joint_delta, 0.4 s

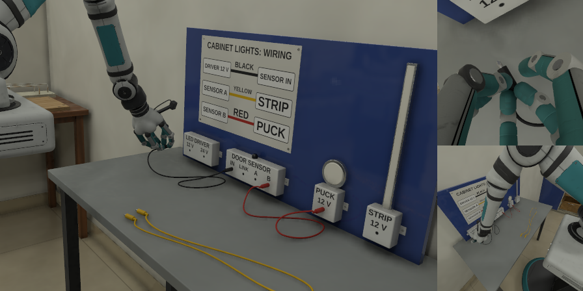R joints -29 46 107 -117 13 -48, 637 260 883, 56 8 -83, -81 -16 -56, 6, tips 0 -10 144, 27 -9 147, 9 8 144, -8 7 144, -27 -9 147. Torso joints 752. Base. Camera -113 -912 1301, 62 73 -29, 77 -64 5

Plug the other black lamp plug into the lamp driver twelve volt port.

R481555453550620595494t500500500i499500500m496500499r504499498l500500500 B500500500
